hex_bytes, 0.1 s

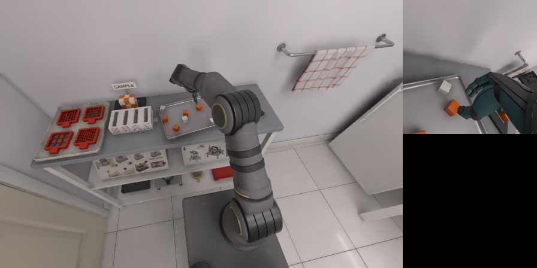R -8 527 599, 0 100 0, 68 0 73, 30, tips 13 18 104, 18 61 105, 4 61 105. Base. Camera 596, 0 81 59, 100 0 0

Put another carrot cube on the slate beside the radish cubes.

8008008008008008009F1800800800800800800800800800800800800
